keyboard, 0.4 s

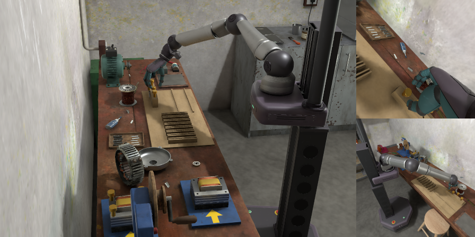R -104 871 2045, 0 100 -1, -91 0 -40, 39, tips 15 20 125, 23 74 126, 6 74 126, -10 40 66, -21 39 59. Base. Camera 994, 1 46 89, 100 -2 0

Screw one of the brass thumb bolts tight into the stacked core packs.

> s2
